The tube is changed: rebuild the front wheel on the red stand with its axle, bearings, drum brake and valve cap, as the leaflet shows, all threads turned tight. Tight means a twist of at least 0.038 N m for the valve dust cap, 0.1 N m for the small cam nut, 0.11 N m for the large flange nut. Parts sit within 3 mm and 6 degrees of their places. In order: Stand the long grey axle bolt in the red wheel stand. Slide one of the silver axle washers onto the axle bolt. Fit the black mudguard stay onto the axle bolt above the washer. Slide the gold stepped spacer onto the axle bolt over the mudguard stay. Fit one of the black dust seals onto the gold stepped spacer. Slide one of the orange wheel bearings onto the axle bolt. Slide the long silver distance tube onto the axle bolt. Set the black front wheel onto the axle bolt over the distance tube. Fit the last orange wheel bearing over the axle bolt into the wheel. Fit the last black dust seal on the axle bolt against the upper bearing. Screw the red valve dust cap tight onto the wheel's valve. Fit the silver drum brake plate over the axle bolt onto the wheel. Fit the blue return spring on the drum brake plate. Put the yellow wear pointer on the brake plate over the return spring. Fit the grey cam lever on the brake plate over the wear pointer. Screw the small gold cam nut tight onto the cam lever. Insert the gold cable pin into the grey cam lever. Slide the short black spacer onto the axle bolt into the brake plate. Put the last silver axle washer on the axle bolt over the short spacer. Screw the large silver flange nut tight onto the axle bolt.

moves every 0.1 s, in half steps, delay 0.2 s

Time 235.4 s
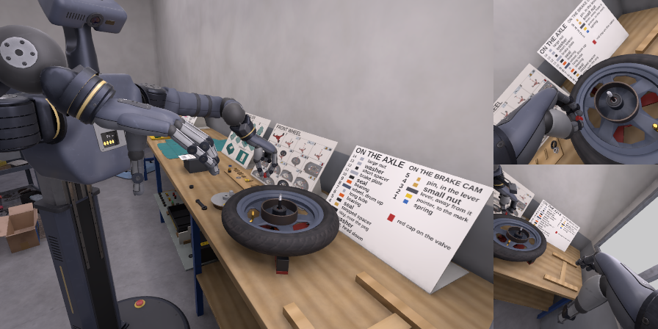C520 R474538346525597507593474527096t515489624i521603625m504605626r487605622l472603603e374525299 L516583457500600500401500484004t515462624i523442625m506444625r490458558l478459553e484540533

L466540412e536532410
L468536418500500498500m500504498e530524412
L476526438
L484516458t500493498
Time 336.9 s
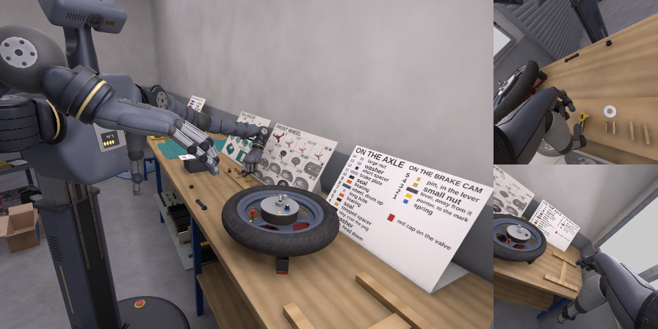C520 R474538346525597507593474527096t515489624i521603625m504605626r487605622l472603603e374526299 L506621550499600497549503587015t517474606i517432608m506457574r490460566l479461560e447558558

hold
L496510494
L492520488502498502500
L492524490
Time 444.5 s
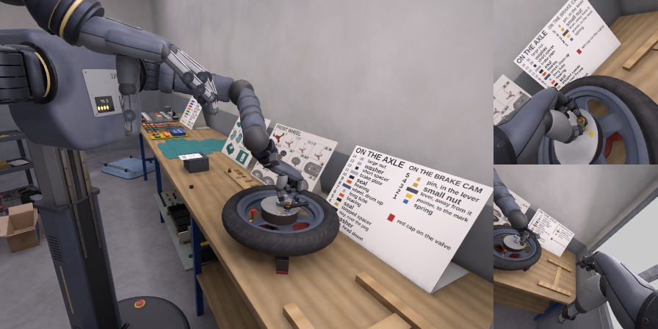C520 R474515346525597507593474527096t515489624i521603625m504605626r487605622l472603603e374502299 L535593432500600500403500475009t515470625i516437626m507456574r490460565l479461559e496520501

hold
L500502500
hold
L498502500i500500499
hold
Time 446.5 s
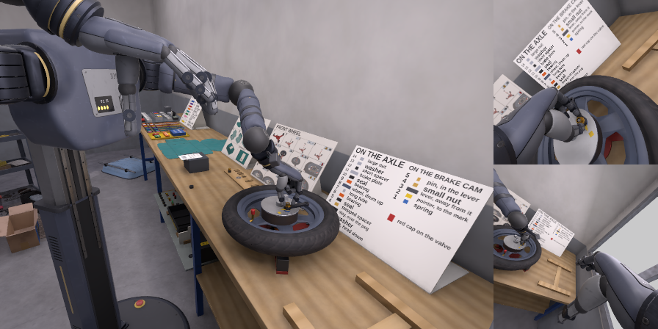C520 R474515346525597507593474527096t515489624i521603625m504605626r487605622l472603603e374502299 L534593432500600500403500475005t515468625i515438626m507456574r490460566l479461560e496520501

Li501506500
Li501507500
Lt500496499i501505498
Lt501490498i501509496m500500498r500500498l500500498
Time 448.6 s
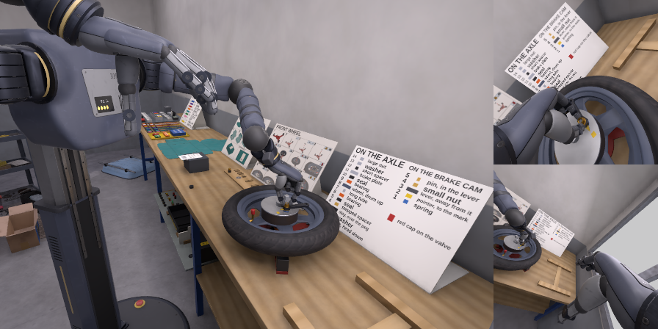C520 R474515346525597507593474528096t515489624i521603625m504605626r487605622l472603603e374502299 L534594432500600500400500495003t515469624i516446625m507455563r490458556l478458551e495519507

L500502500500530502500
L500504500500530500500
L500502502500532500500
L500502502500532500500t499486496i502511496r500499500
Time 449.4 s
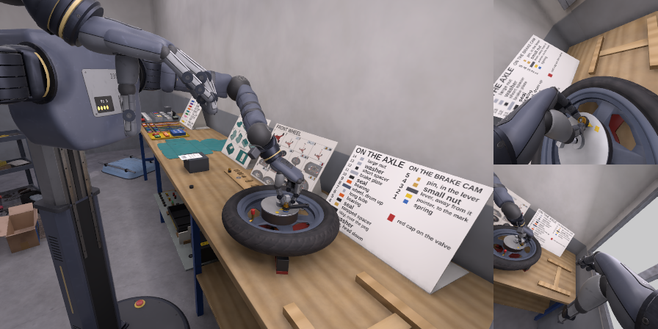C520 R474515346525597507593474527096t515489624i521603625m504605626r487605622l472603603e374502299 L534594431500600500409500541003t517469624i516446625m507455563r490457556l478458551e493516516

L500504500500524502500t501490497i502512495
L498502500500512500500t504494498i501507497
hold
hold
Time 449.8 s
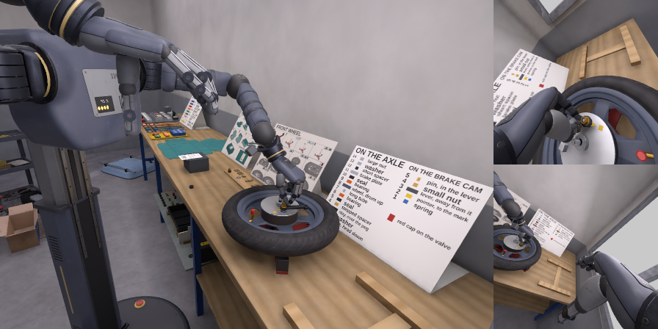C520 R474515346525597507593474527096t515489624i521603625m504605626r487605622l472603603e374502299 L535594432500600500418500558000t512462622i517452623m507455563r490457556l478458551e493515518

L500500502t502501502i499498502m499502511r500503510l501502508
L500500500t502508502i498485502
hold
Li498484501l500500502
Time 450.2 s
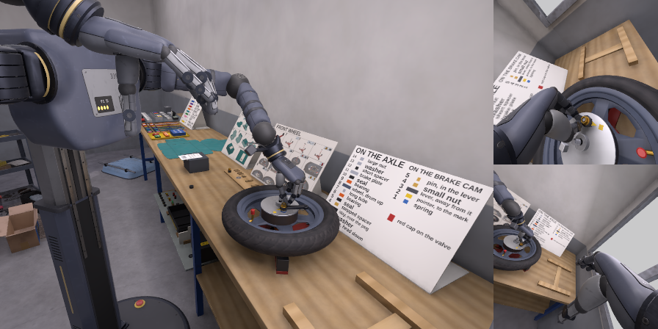C520 R474515346525597507593474527096t515489624i521603625m504605626r487605622l472603603e374502299 L534594432500600500419500558000t513463623i517451624m506457569r490459562l479460556e493515518

Li498489501
Li499492500
Li499495500
Lt500496500i500502500
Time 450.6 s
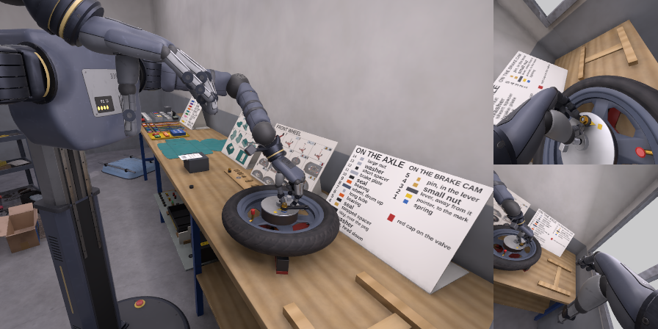C520 R474515346525597507593474527096t515489624i521603625m504605626r487605622l472603603e374502299 L534594432500600500419500558009t515469624i515434625m506457574r490460566l479461560e493515518

Lt500491498i501510499m500500498r500500498l500500498
Lt501487497i502515497m500500497r500500497
Lt502489497m500500497r500500497l501500497
Li501508497m500500497r500500497
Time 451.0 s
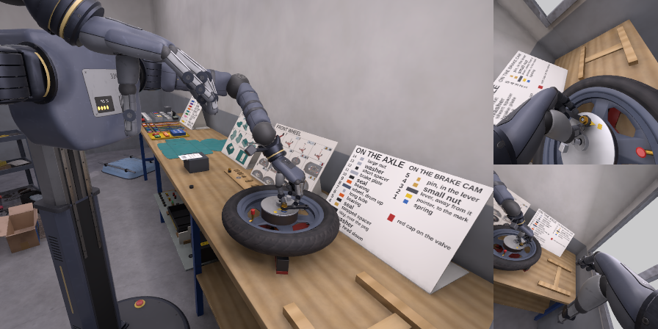C520 R474515346525597507593474527096t515489624i521603625m504605626r487605622l472603603e374502299 L534594432500600500418500558002t513465623i516438625m506457572r490460564l479461558e493515518

L500498498t502497499i500499500m500500497r500500497l501499498
L500496498t501504501i499493502m500500497r500500497l500500498
Lm500499499r500499499l500500499
Lm500500502r500499502l500500501
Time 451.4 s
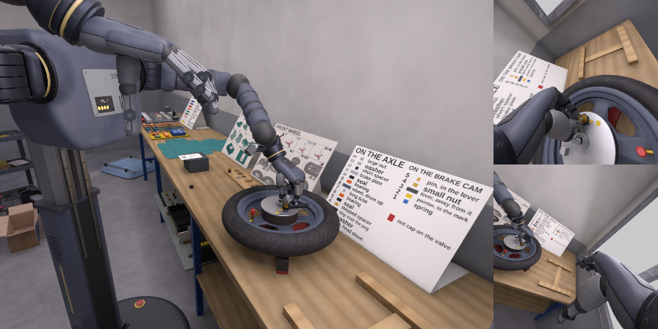C520 R474515346525597507593474528096t515489624i521603625m504605626r487605622l472603603e374502299 L534594432500600500418500558000t514464623i516442624m506457568r490460561l479460555e493515518

Lt501504501m500500506r500500505l500501504
L500500500500498500500
L500502500500482500500t502503500m500500502
L500500500500502500500t501501500m500500502r500500501l500500501
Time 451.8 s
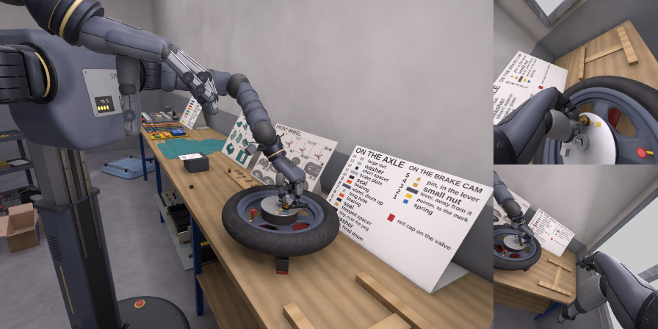C520 R474515346525597507593474527096t515489624i521603625m504605626r487605622l472603603e374502299 L535593432500600500418500557007t514469625i516437625m506457573r490460565l479461558e493515518

Lm500500501
Lt500499500
hold
hold
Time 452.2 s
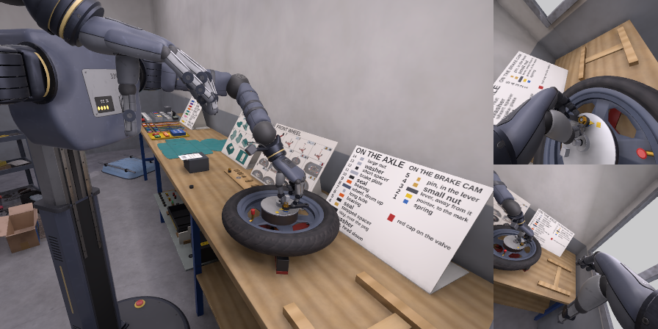C520 R474515346525597507593474527096t515489624i521603625m504605626r487605622l472603603e374502299 L535593432500600500419500558008t515470625i516437625m506457574r490460566l479461559e493515518

L500500500500502500500t500506500i500494500
L500500500500506500500t500509500i500490500
L500500500500508500500t500508500
L500500502500508500500
L500500502500508500500i499499500
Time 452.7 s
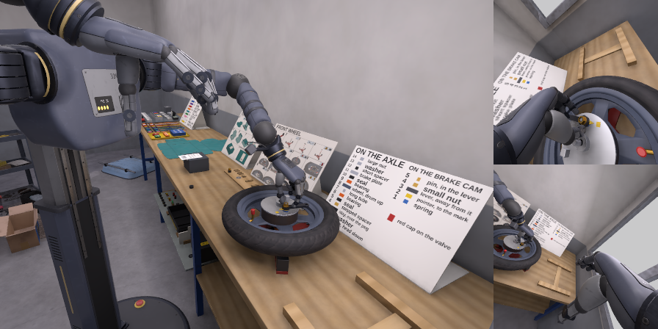C520 R474515346525597507593474527096t515489624i521603625m504605626r487605622l472603603e374502299 L535593432500600500420500561018t515476625i516430625m506457574r490460566l479461559e493515518

L500500500500508500500
L498500500500508500500
L498498500500508500500
L500498500500508500500
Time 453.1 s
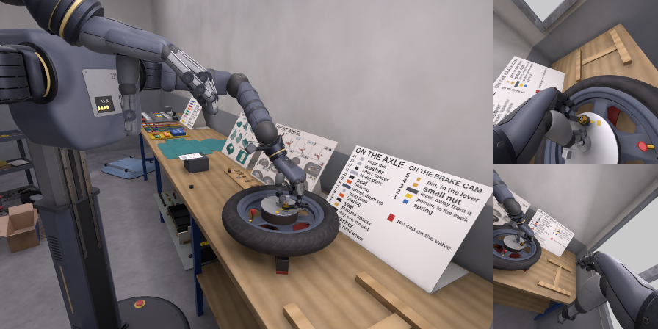C520 R474515346525597507593474527096t515489624i521603625m504605626r487605622l472603603e374502299 L535593432500600500424500565022t515479625i515427625m506457574r490460566l479461559e493514519

hold
hold
hold
hold
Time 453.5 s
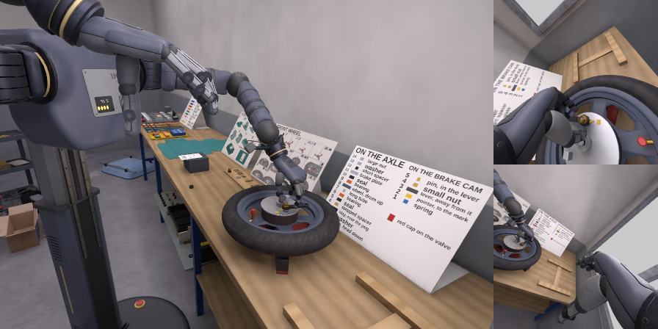C520 R474515346525597507593474527096t515489624i521603625m504605626r487605622l472603603e374502299 L535593432500600500427500568022t515479625i515427625m506457574r490460566l479461559e493513519

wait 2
L500500500500490500500
L498500500500470500500
L498500500500454500500
L498500500500448500500
L500500500500448500500
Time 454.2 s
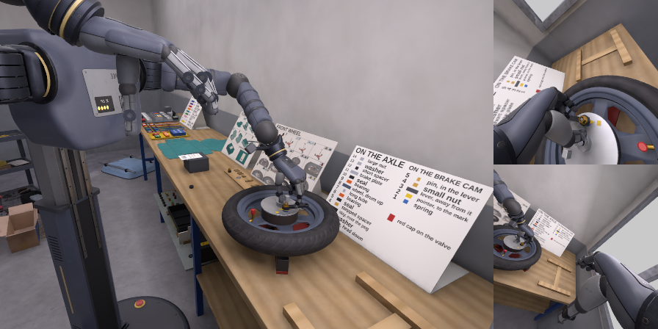C520 R474515346525597507593474527096t515489624i521603625m504605626r487605622l472603603e374502299 L534593432500600500418500557022t515479625i515427625m506457574r490460566l479461559e492516518

L500500500502448500500
L500500500502448500500
L500500500500448500500
L500502500500448500500
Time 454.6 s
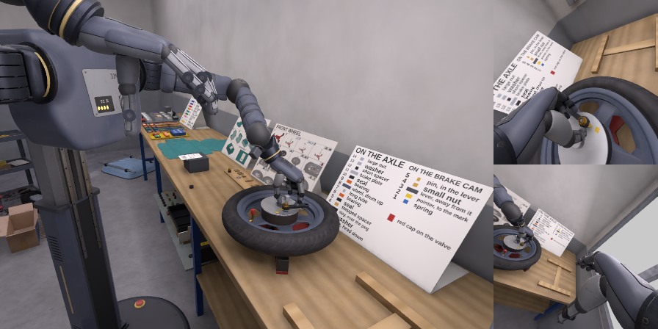C520 R474515346525597507593474527096t515489624i521603625m504605626r487605622l472603603e374502299 L534593432500600500402500520022t515479625i515427625m506457574r490460566l479461559e494521512

L500500500502448500500
L500500500502448500500
L498500500502448500500
L498500500500460500500
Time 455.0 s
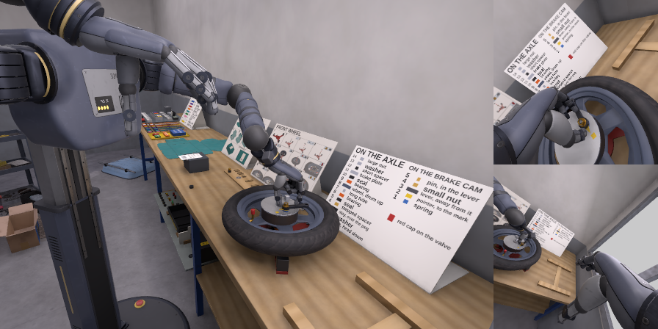C520 R474515346525597507593474527096t515489624i521603625m504605626r487605622l472603603e374502299 L534593432500600500403500475022t515479625i515427625m506457574r490460566l479461559e495525503

L500500500500480500500
L500500500
hold
hold
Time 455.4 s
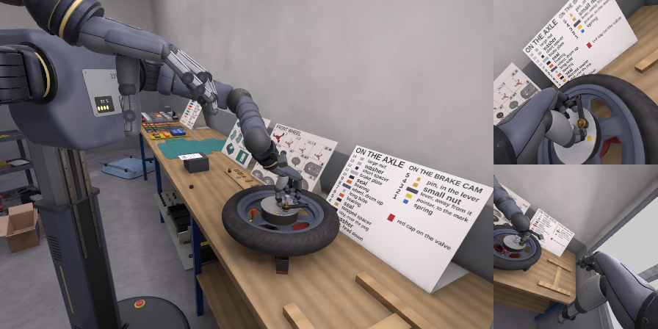C520 R474515346525597507593474527096t515489624i521603625m504605626r487605622l472603603e374502299 L534593432500600500410500457022t515479625i515427625m506457574r490460566l479461559e495527498

hold
L502500500
hold
hold
hold
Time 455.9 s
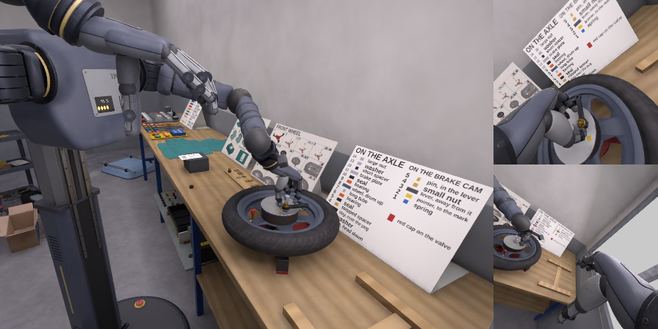C520 R474515346525597507593474527096t515489624i521603625m504605626r487605622l472603603e374502299 L534593432500600500409500458022t515479625i515427625m506457574r490460566l479461559e495527498

Lt500494500i500504500
hold
Lt500494500i500504500
Lt500495500i500504500
Lt500500499i500504500
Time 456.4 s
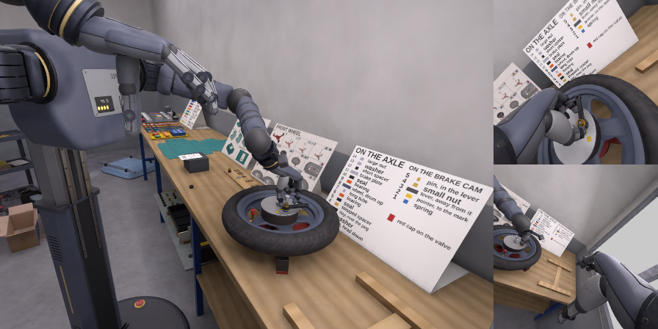C520 R474515346525597507593474527096t515489624i521603625m504605626r487605622l472603603e374502299 L534593432500600500409500458015t515474625i515431625m506457574r490460566l479461559e495527498

Lt500501500i500504500
Lt500502500i500505500
Li500505500
Li500505500
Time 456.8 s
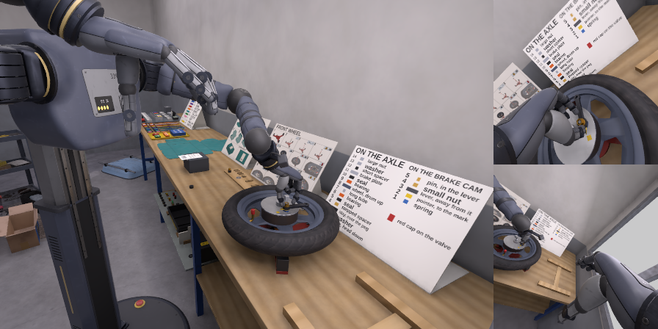C520 R474515346525597507593474527096t515489624i521603625m504605626r487605622l472603603e374502299 L535593432500600500409500458013t515474625i515435625m506457574r490460566l479461559e495527498

Li501505500
Li501505500
Li501505500
Li500505500
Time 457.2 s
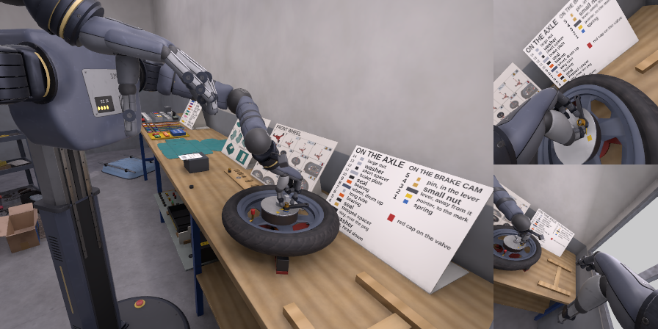C520 R474515346525597507593474527096t515489624i521603625m504605626r487605622l472603603e374502299 L535593432500600500409500458010t515474625i516442626m506457574r490460566l479461559e495527498

Li500505500
Lt500498500i501505500
Lt500492499i501505498m500500499
Lt501487497i502510496m500500497r500500498l500499498
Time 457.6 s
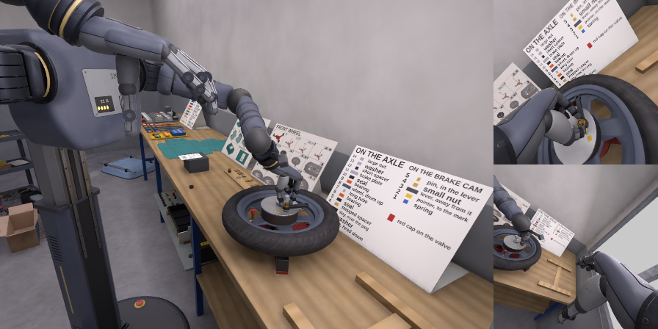C520 R474515346525597507593474527096t515489624i521603625m504605626r487605622l472603603e374502299 L535593432500600500409500458008t515474625i516446626m506457574r490460566l479461559e495527498

L500502500t501484496i502513495r500500497l501500497
L500502500i502513495m500500497l501499497
L500504500m500500497r500500497l501499498
Lm500500497r500500497l500500498
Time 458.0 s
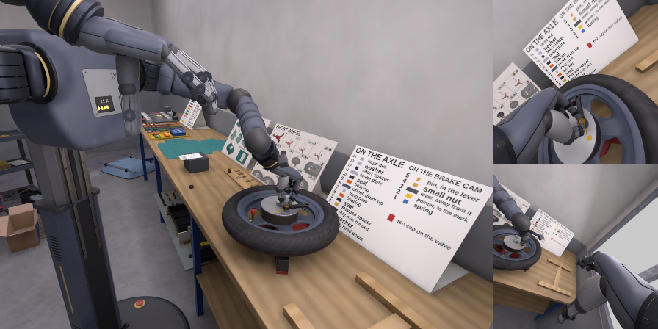C520 R474515346525597507593474527096t515489624i521603625m504605626r487605622l472603603e374502299 L534593432500600500409500458004t516471624i517447626m506457570r490460563l479460556e495527498

Lm500500497l500500498
Lm500500497r500500497l500500498
hold
Lm500500497r500499497l500499498
hold
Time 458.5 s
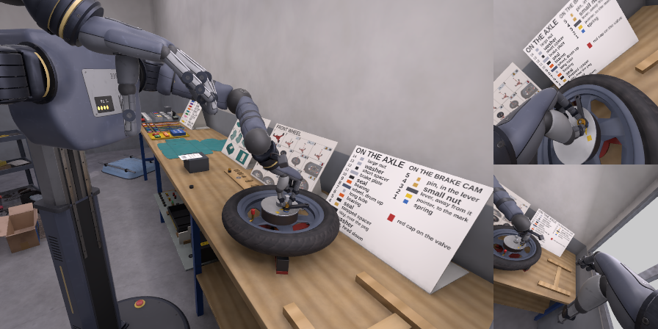C520 R474515346525597507593474527096t515489624i521603625m504605626r487605622l472603603e374502299 L534593432500600500409500458004t516472625i517448625m506457566r491460559l479460553e495527498

hold
Lm500499498r499499499l500499499
hold
hold
Lm500499500r500498499
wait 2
L500504502500510500500
L500506502500532500500
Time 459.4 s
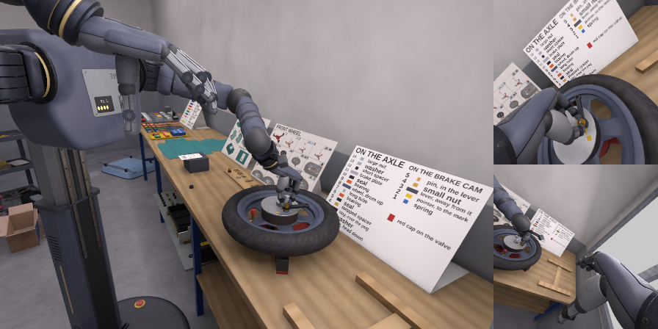C520 R474515346525597507593474527096t515489624i521603625m504605626r487605622l472603603e374502299 L534593432500600500409500458005t516472625i517448625m506455563r490457556l478458551e495527498

L500504500500550500500
L500504500500556500500
L500504500500556502500
L498504500500556502500
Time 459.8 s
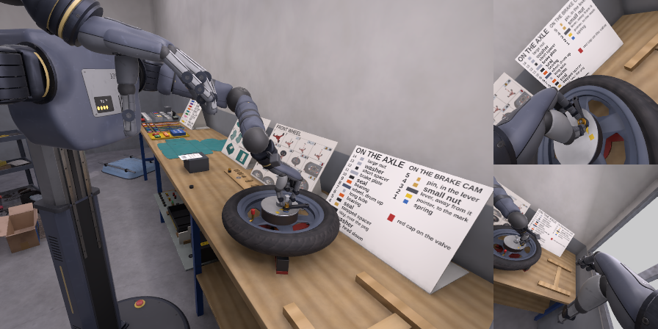C520 R474515346525597507593474528096t515489624i521603625m504605626r487605622l472603603e374502299 L535594432501600500401501488004t515470624i517449625m506455563r490457556l478458551e494525506

L498504498500558500500
L500504498500558500500
L500502500498556502500
L500500498498546500500t503490497
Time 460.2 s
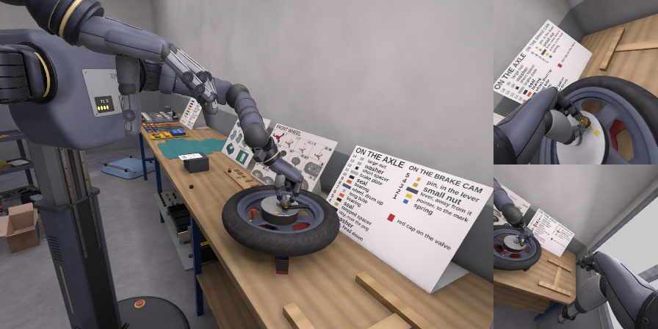C520 R474515346525597507593474527096t515489624i521603625m504605626r487605622l472603603e374502299 L534594432501600501403500524000t514468624i517451624m506455563r490457556l478458551e492523515

hold
L498500500500506500500t502496499i501503499
Lt501499502i499493503m500502511r500503510l501503509
hold
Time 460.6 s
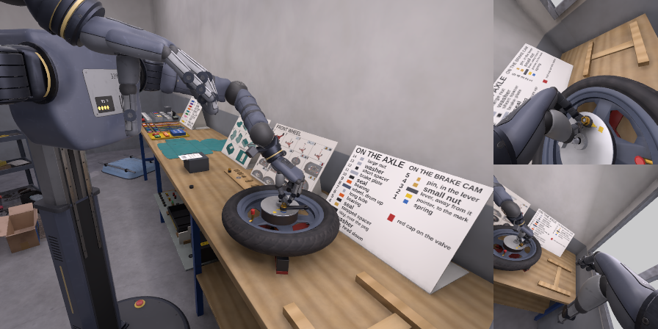C520 R474515346525597507593474527096t515489624i521603625m504605626r487605622l472603603e374502299 L534594432500600500413500549000t514464623i518454623m506455563r490457556l478458551e491521518

Lt501506501i497480502m500499507r500501505l500501504e488538504
Lt501517500i497473500m500499503r500500502l500500501e482550508
Lt501518499i497470498l500500501
L502504500t501510499i499477496m500501501r500500502
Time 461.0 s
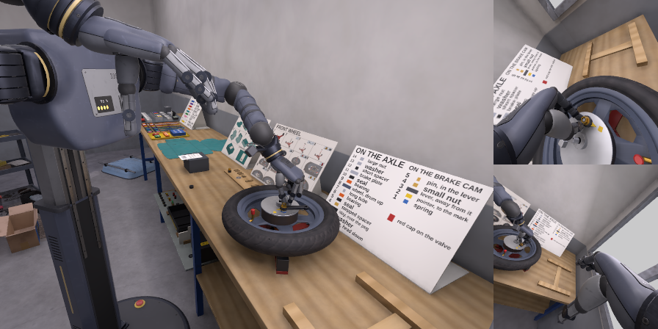C520 R474515346525597507593474527096t515489624i521603625m504605626r487605622l472603603e374502299 L534593432500600500413500549003t514468625i516444626m506456573r490459564l479461558e489527519

Lt500502500i500488496
Lt500498500i501504501
Li501510503
Lt500499500i500510503
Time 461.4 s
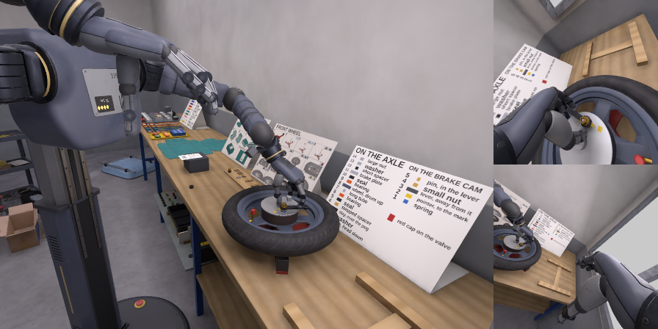C520 R474515346525597507593474527096t515489624i521603625m504605626r487605622l472603603e374502299 L534594432500600500413500549030t515481624i515416622m506456574r490460566l479461560e489527519

hold
hold
Li500501500
Lt500497500i500506500
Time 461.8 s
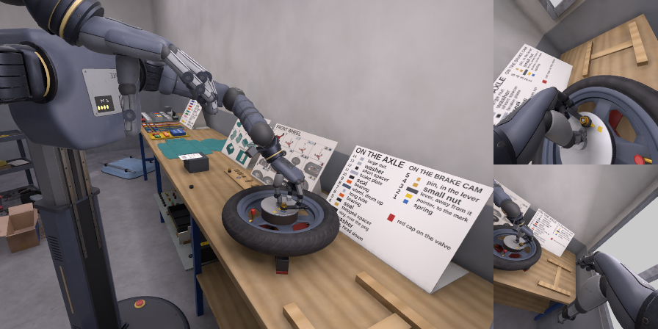C520 R474515346525597507593474527096t515489624i521603625m504605626r487605622l472603603e374502299 L534594432500600500413500549023t515479624i515426625m506457574r490460566l479461560e489527519

hold
Lt500496500i500506500
Lt500496500i500499500
Lt500496500
Lt500496500
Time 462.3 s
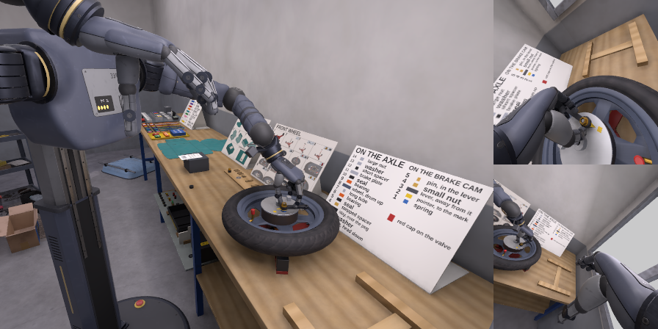C520 R474515346525597507593474527096t515489624i521603625m504605626r487605622l472603603e374502299 L534594432500600500413500549017t515475624i515430626m506457574r490460566l479461560e489527519

Lt500496500
Lt500496500
Lt500496500
Lt500496500
Lt500496500
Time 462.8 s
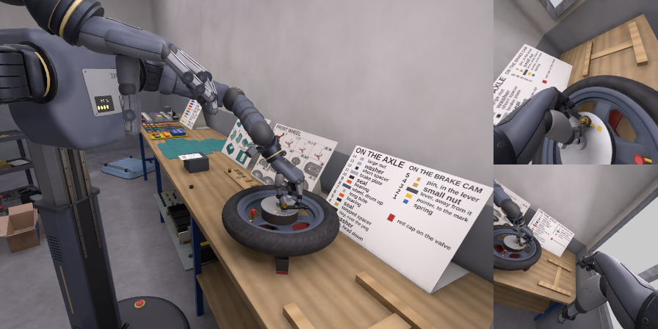C520 R474515346525597507593474527096t515489624i521603625m504605626r487605622l472603603e374502299 L534594432500600500413500549013t515471624i515428626m506457574r490460566l479461560e489527519

Lt500495500
Lt500495500
Lt500494500
Lt500493499
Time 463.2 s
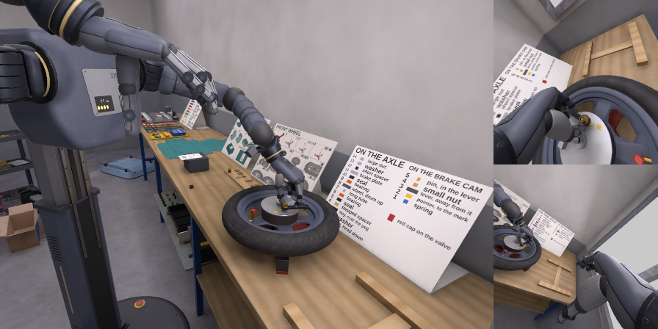C520 R474515346525597507593474527096t515489624i521603625m504605626r487605622l472603603e374502299 L534594432500600500413500549010t515468625i515428626m506457574r490460566l479461560e489527519

Lt500493499
Lt501496498i500504499
Lt502492497i501508498m500500498r500500498l500500498
Lt502490497i501510498m500500497r500500497l501500497
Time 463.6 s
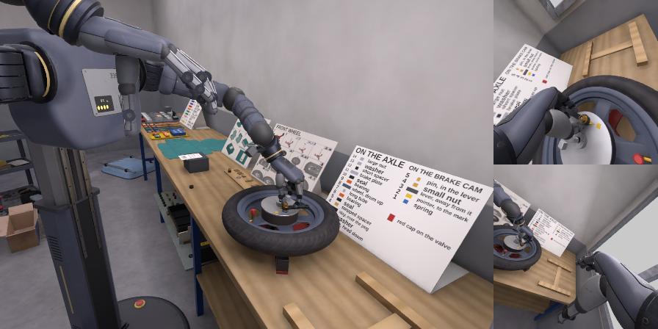C520 R474515346525597507593474527096t515489624i521603625m504605626r487605622l472603603e374502299 L534594432500600500413500549006t514464625i515429626m506457574r490460566l479461560e489527519

Lm500500497r500500497
Lm500500497r500500497l501499497
Lm500500497r500500497
Lt502493498i500501500m500500497r500500497l500500498
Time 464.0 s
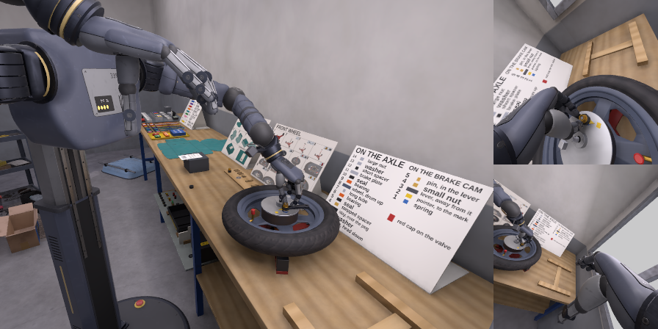C520 R474515346525597507593474528096t515489624i521603625m504605626r487605622l472603603e374502299 L534594432500600500413500549000t514461624i516438624m507457571r490460563l479461557e489527520

Li500501500m500500497r500500497l500500498
Lt502492498i500501500m500500497l500500498
Li500502500m500500497r500499497l500499498
Lt501495498i501504498m500500502r500500502l500500502
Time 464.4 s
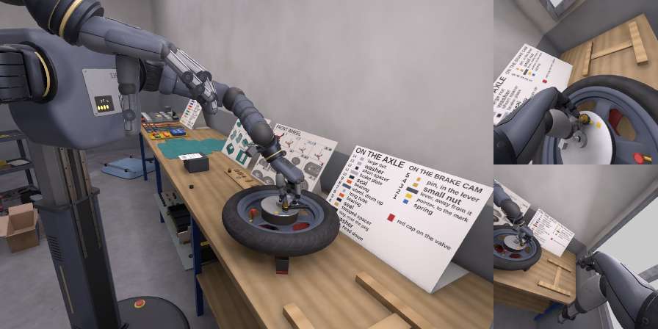C520 R474515346525597507593474528096t515489624i521603625m504605626r487605622l472603603e374502299 L534594432500600500413500549000t514460624i516440624m507457567r490460559l479460554e489527520

Lt500504500i501495500m500500504r500501503
Lt500506500m500500505r500501504l500501504
Lt501505500i499494501r500500503
Lt502502500i498498500m500500503l501500502
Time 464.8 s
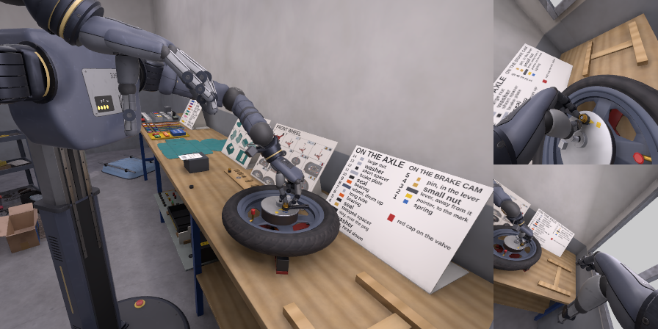C520 R474515346525597507593474527096t515489624i521603625m504605626r487605622l472603603e374502299 L534594432500600500413500549001t513463624i517437623m507457569r491460561l479461556e489527519

Lt503501500i498499500r500500502
Lt503499500i499500500r500500502l501500501
Lt502495500i500504500m500499501l500500501
Lt501490498i501509498m500499502l500500501
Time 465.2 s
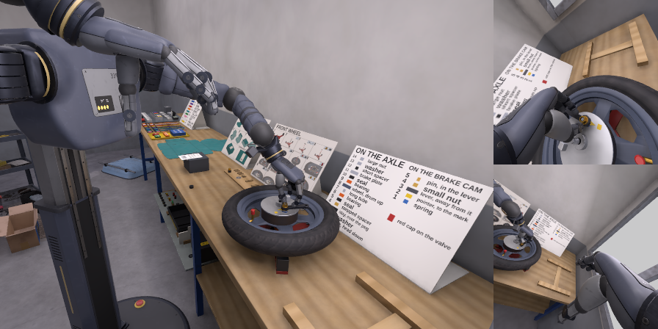C520 R474515346525597507593474527096t515489624i521603625m504605626r487605622l472603603e374502299 L534594432500600500413500549005t514465624i515435624m507457572r491460564l479461558e489527519

Lt502487497i502513497r500500501l500500501
Lt500488497
hold
Lt500490497i501504499
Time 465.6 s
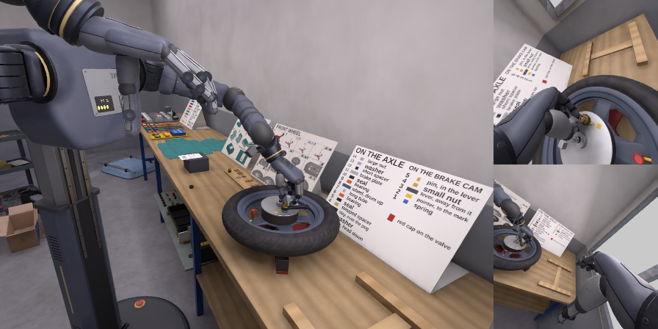C520 R474515346525597507593474528096t515489624i521603625m504605626r487605622l472603603e374502299 L534594432500600500413500549000t514460623i517445622m507456574r491460565l479461559e489527520

Lt500493498i502504499r500500501l500500501
Lt500493498
Lt500492499i503505499
hold
